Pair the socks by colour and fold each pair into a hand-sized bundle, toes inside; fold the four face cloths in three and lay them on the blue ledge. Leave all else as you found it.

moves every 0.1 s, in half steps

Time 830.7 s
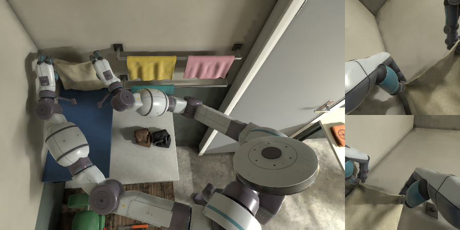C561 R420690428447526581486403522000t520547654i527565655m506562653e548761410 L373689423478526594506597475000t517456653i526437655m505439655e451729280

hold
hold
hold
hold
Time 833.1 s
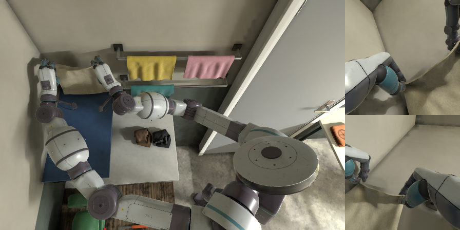C561 R421697424448531579483405526000t520547654i527565655m506562653e548765408 L373695420478531593507595470000t517456653i526437655m505439655e450731276

R502516465495500497500e494508489 L502516465496500499500
R503520469495502497500e494508489 L503520467496500499500
R502520473495502497500 L504520473494502499500
R502520473495500497500 L502518475494502499500
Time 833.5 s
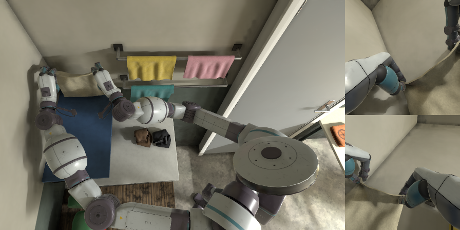C561 R421701418449534579482406528000t520547654i527565655m506562653e546767405 L374699414478533592507594467000t517456653i526437655m505439655e449731266

R502522473495500497500 L502520473494500499500
R502522473495500497500 L502522473494500499500
R502520473495500497500 L502520473496500499500
R502520475495500497500 L502520473496502499500
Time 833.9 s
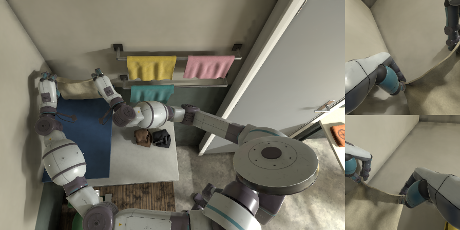C561 R422706412449538577479407531000t520547654i527565655m506562653e546770402 L374704408479537590508593464000t517456653i526437655m505439655e448732259

R502522475495500497500 L502524475493502497500
R502522475495502497500 L502520475
R502522475495502497500e496508488 L502520475496500499500
R502524475495500497500 L502524473494500499500
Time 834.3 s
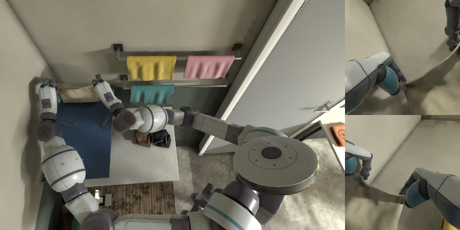C561 R422711407450541576477409535000t520547654i527565655m506562653e545772399 L375709402479541589509591460000t517456653i526437655m505439655e448732253

R502522475495500497500 L504522475494500499500
R502522477495500497500 L502522477494500499500
R501520480 L503520481
R501518484498500498500 L501518482496500499500
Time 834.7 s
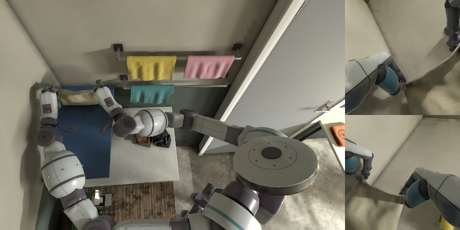C561 R423715402451544575476410537000t520547654i527565655m506562653e544775397 L375714398479544587510590457000t517456653i526437655m505439655e448732247

R500514486498500498500 L502516488
R500510490498500498500 L501508492
L499504496
L500502498498500500500
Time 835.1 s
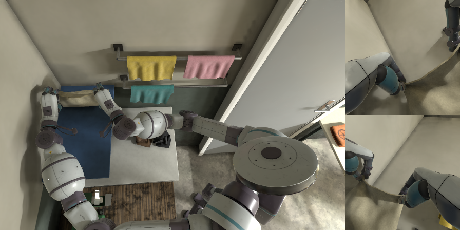C561 R423717400451545575475411538000t520547654i527565655m506562653e544776395 L375716396480545587510589456000t517456653i526437655m505439655e448732245

hold
R500500500
hold
hold
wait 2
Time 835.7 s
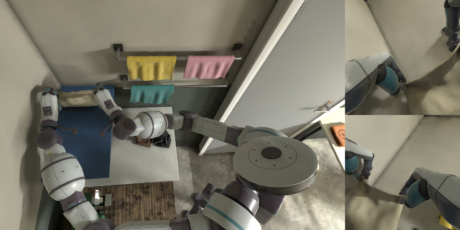C561 R423717400451545575475411538000t520547654i527565655m506562653e544776395 L375716396479545587510589456000t517456653i526437655m505439655e448731244

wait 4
R499500506 L499500506
R500502512498500498500 L498502512
R499504520 L499504518498500498500
R498506525496500499500 L498506525496500499500
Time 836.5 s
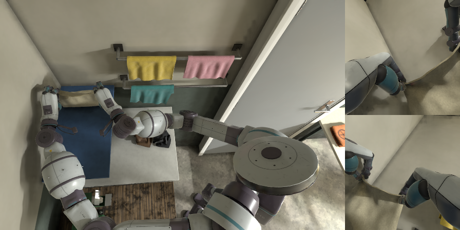C561 R423718402452546574474411539000t520547654i527565655m506562653e544776396 L375716398480546586511589455000t517456653i526437655m505439655e448731246

R497508531496500499500e506496513 L499506531496500499500
R497510533495500497500 L498512535494500499500
R497512533495500497500 L495514533494500499500
R497514531495500497500 L497512533494500499500
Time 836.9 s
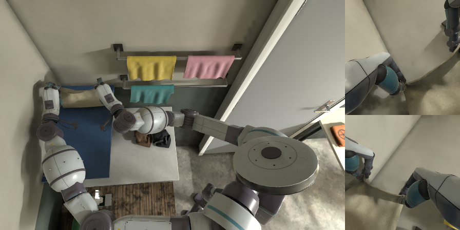C561 R422720409453550573473413542000t520547654i527565655m506562653e546776398 L374718405480549585511587452000t517456653i526437655m505439655e447728253

R497518531495500497500 L497518529494500499500
R497520529495500497500 L499518529494500499500
R497522529495500497500 L498524527494498499500
R496524527495498497500 L498524527494498499500
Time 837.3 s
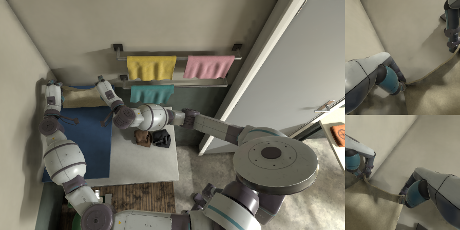C561 R421724415454553571471415544000t520547654i527565655m506562653e547777399 L374722411481553583512585448000t517456653i526437655m505439655e448726259

R498528525493498497500 L498528527494500499500
R498528527493500497500e510504509 L496526527494500499500
R498526527495500497500 L496526527493500497500
R496524527495500497500 L498524525493500497500
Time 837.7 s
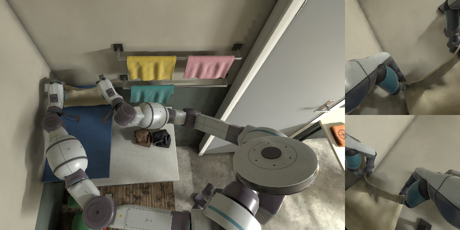C561 R421730421455557569469418548000t520547654i527565655m506562653e550778401 L373728416481557580513582445000t517456653i526437655m505439655e448726266

R498526525493500497500 L498524525494500499500
R498524525493500497500 L498526525492498499500
R498526525495500497500 L498526525492498499500
R498526525495500497500 L498524527494500499500
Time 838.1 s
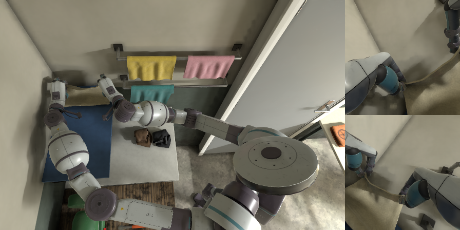C561 R420735426456561566467421551000t520547654i527565655m506562653e551780402 L373734422482561577514579441000t517456653i526437655m505439655e449724272

R498524523495500497500 L498524523494500499500
R497518519495500497500 L499520518
R498516512 L498514512496498499500
R499512508498500498500 L499512508
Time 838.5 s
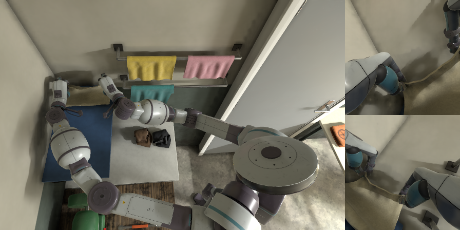C561 R420740430458564565465423553000t520547654i527565655m506562653e552781402 L373739426482564575515577438000t517456653i526437655m505439655e450724278

L501504504498500500500
R500500502
hold
hold
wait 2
